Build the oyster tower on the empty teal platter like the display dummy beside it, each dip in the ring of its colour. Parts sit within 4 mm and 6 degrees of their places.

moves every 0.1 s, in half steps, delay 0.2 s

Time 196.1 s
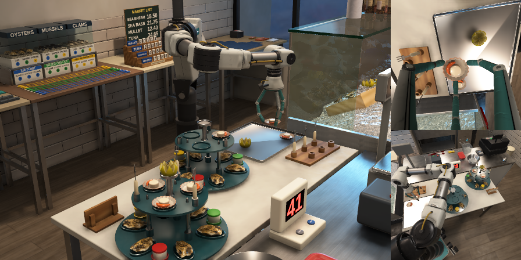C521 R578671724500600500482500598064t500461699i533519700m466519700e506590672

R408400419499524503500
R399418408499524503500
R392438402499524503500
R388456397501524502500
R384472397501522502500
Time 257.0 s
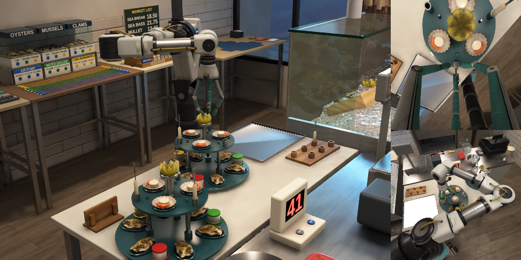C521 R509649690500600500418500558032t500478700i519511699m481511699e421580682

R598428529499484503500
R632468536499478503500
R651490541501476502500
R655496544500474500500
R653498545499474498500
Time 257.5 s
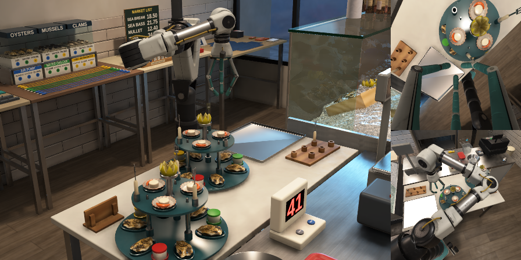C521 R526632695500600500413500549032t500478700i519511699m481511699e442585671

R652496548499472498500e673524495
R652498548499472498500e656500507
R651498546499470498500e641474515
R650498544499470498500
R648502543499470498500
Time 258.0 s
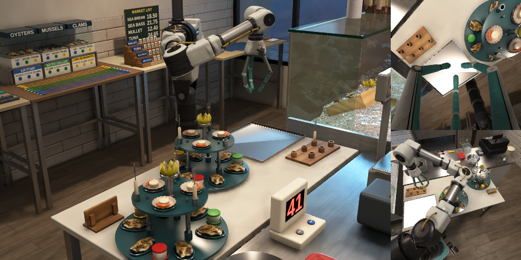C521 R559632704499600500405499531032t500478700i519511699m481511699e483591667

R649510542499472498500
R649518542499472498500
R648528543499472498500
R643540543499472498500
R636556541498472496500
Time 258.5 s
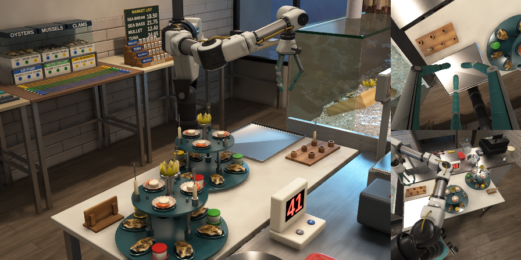C521 R592634712499600500400499510032t500478700i519511699m481511699e513588675

R626576537498472496500
R611596532498474496500e570496555
R588612524499476498500
R563616515498478496500
R536606509501482497500
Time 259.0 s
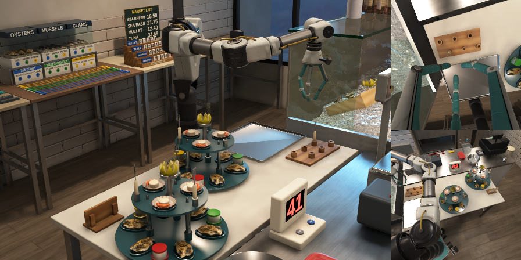C521 R619649720498600500401498489032t500478700i519511699m481511699e536590690

R515586505501488497500
R503556503501492497500
hold
hold
hold
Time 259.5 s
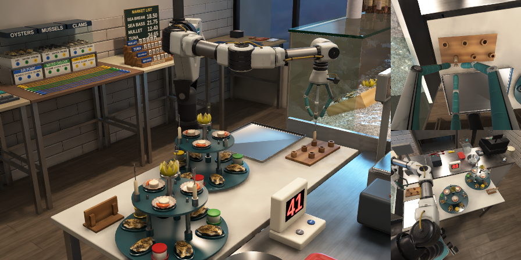C521 R626668721499600500402499479032t500478700i519511699m481511699e541596695

R499498503
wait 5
R497496503
R495496504
hold
hold
hold
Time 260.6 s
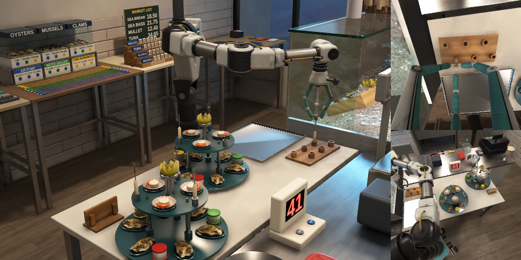C521 R626669722500600500402500478032t500478700i519511699m481511699e541596695

R499512503t500502500i499499500m502499500
R498530501t500504499i495497499m505497499
R498558501t500501500i499500500m501499500
R498576501
R498588501
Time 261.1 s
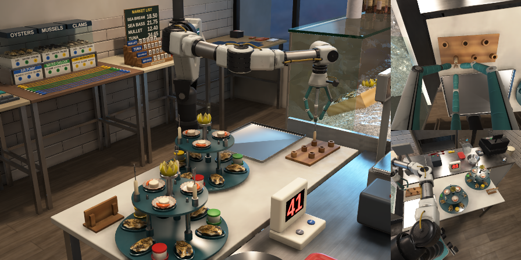C521 R626672721500600500402500478025t500480699i516509699m484509699e540597695

R498590501
R499574503
R497556503
R499532503
hold
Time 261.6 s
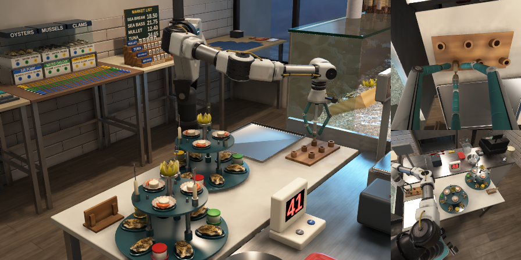C521 R626690721500600500402500478028t500479699i517510699m482510699e541605696

hold
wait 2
Rt500505500i497498500m503498500
R500496504
Ri497498500m503498500
Rt500504499i495497499m505498499
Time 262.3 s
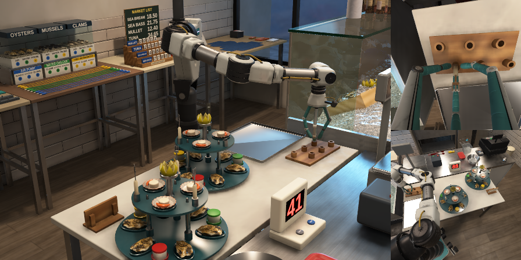C521 R626693721500600500402500478026t500481700i517510699m483510699e541607697

Rt500501500i499500500m501500500
Rt500499501i500500501
Rt500498501
Rt500499500
Rt500506500i496497500m503498501
Ri495497500
Rt500506500i495497500m504498500
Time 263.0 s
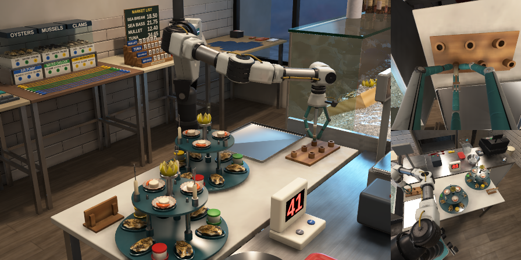C521 R626693721500600500402500478018t500484700i513508700m487508699e541607697

Rt500506500i495497500m505497500
Rt500503499i496498499m504498499
Rt500507497i491495496m509495496
Rt500509495i488493494m512493494
Rt500509496
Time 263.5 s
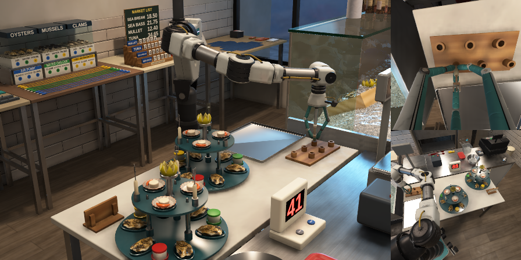C521 R626693721500600500402500478009t500491701i509506701m489506701e541607697

Rt500508497
Rm510494496
R499488503
R499470503
R499442503500508500500
R496416502498518501500
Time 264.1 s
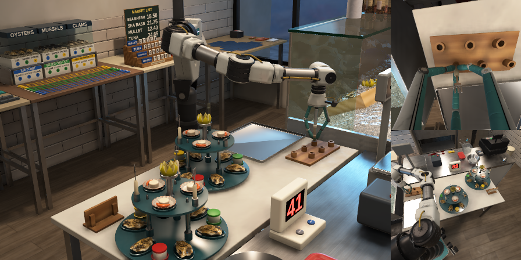C521 R626693721500600500402500478007t500492699i508505700m490506699e541607697

R487390495498538501500
R472372484500558500500
R448364469500576500500
R424370453500588500500
R405388438500594500500
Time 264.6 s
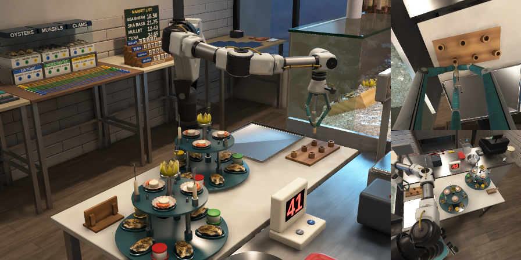C521 R625675720500600500400500497007t500492699i508505699m490506699e539600694

R390408427500600500500
R380430420501602502500
R374446416501606502500
R370462415501606502500
R369474413501608502500
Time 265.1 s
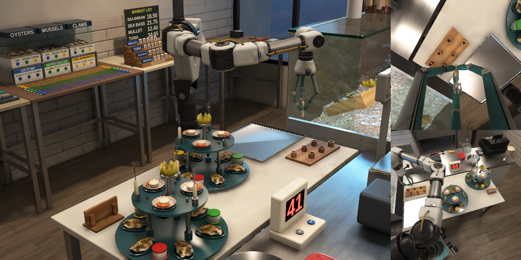C521 R605653706501600500421501561007t500492699i508505699m490506699e520591679

R369482413501608502500e363490457
R369488413501608502500
R366492412499608503500
R366496412498608501500t500507498m511495496
R366496411500606500500
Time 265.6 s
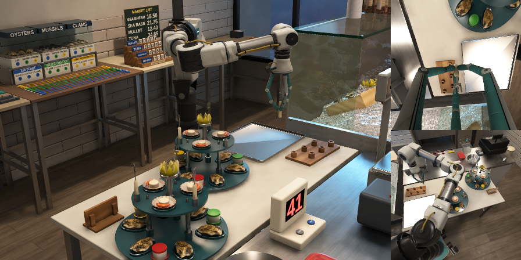C521 R578647687501600500487500599007t500492699i508505699m490506699e492589668

R366498411500604500500
R366496411501602502500
R366496411501598502500
R372498415501590502500
R378504419498582501500
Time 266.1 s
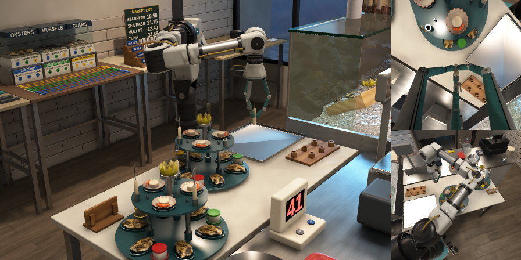C521 R550647667501600500561500580007t500491699i509505699m490506699e461589667

R397514434498568501500
R427526454498550501500
R460528476499532503500
hold
R496506500
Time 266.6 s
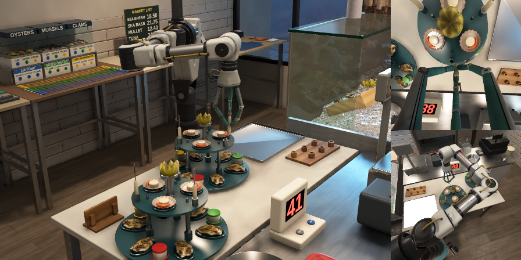C521 R526649651500600500594500534007t500491699i509505699m490506699e440587672

hold
R498498505499500498500
Ri488495495m511494496
R499496503
R499496503
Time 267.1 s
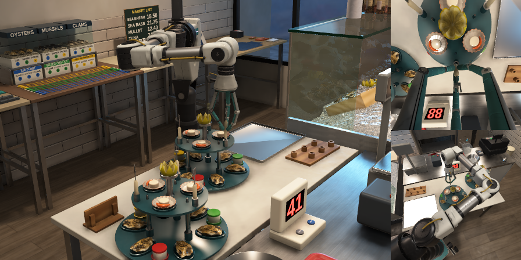C521 R524652649499600500596501527007t500491699i509505699m490506699e438587673

hold
hold
R498500505
R498504505
R498508505
R498506505
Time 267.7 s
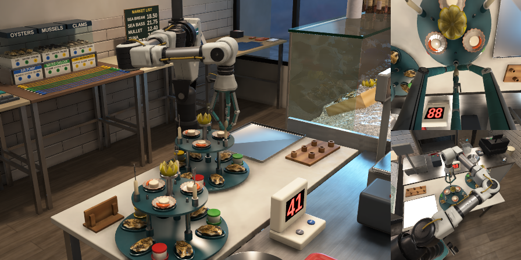C521 R524652649500600499596500527007t500492699i508505699m490506699e438587673

R498506505
R499504503
R499504503
R499502503
R500502504
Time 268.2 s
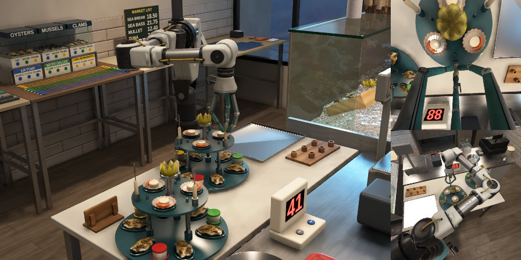C521 R524654649500600499596500527007t500492699i508505699m490506699e438587673

R500502504
R499504503
R499508503
R499510503
R499512503
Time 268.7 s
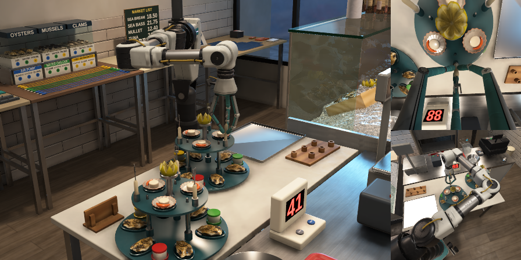C521 R524655649500600499596500527007t500492699i508505699m490506699e438587673

R499512503i488494495m512495495
R499512503
R497512503
R498512505
R500510504
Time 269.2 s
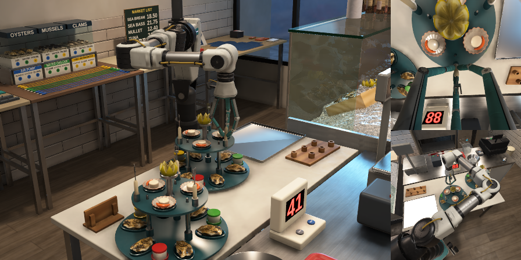C521 R524659649500600499596500527007t500492699i508505699m490506699e438587673

R500508504
R499504503
R499502503
R499500503
hold
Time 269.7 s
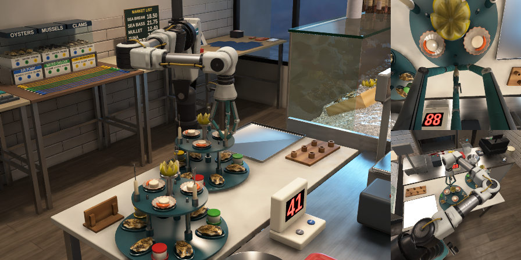C521 R524661649500600499596500527007t500492699i508505699m490506699e437587673

hold
Rt500504499i493497498m506497498
Rt500501500i499500500m501500500
Rt500499500i501500500m499500500
Rt500498500i501501500m499501500
Rt500498500i501501500m498501500
Rt500498500i502501500
Rt500492500i506504500m493504500
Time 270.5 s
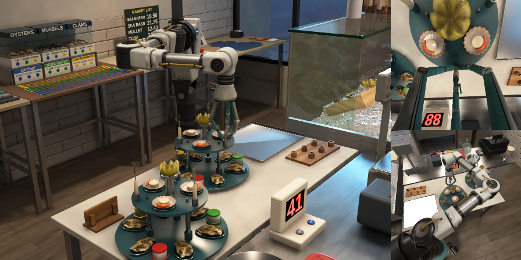C521 R524661649500600499596500527011t500489700i510506700m489507699e437587673

Rt500488500i510506500m490506500
Rt500490500m493504500
hold
hold
hold
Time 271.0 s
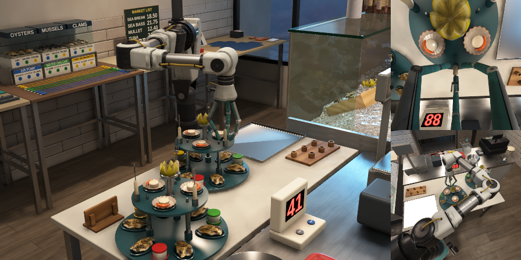C521 R524661649500600499596500527035t500476700i520512700m479512699e437587673

R499488503
R499472503e499506498
R500446504e502506499
R500416504
R499390503
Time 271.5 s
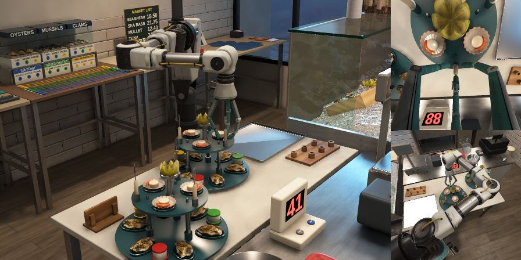C521 R524659649500600499596500527036t500476700i521512700m479512699e437587673

R502370499
R516378481
R543410448
R565448417
R576478406
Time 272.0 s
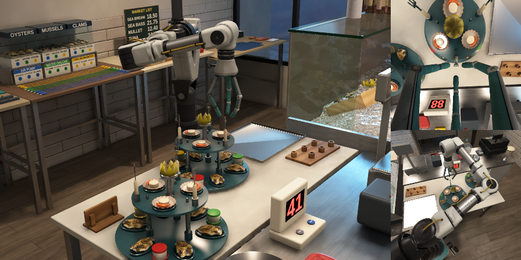C521 R525636647500600499596500527036t500476700i521512700m479512699e441587672

R568492413
R549496436
R531496459
R516496481
hold
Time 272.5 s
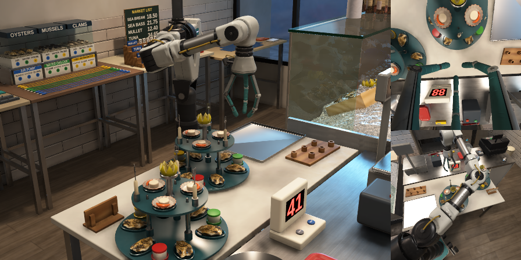C521 R539632630500600501596500527036t500476700i521512700m479512699e461587667

hold
hold
R497498503500500500500
hold
hold
hold
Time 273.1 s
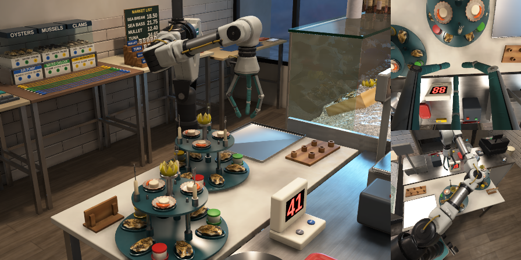C521 R541632628500600500596500527036t500476700i521512700m479512699e464587667

hold
hold
hold
hold
hold
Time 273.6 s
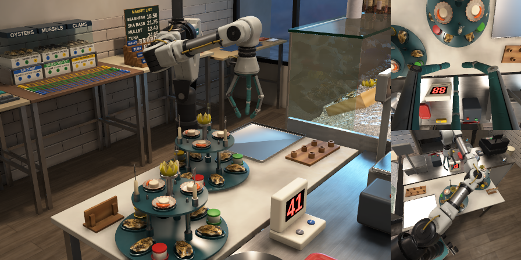C521 R540632628500600500596500528036t500476700i521512700m479512699e464587667

hold
hold
hold
hold
hold
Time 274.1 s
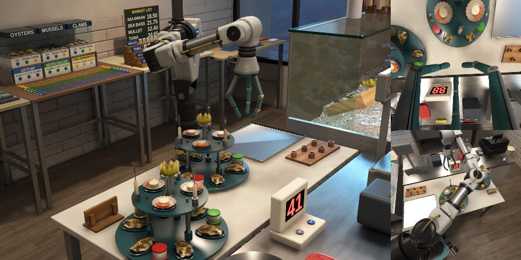C521 R540632628500600500596500527036t500476700i521512700m479512699e464587667

done
